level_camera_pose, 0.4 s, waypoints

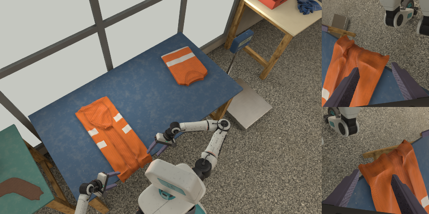R -6 1607 552, -52 77 -36, -83 -56 -1, 72. L -239 1607 375, 49 78 39, -25 56 -79, 72. Base. Camera 1684, 2 87 49, 100 -3 0
R498902388448577464417444499072 L440902344549578539475556421072 B500500500

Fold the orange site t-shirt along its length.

R500903388444573461426434484080 L439903342553573543463566434079
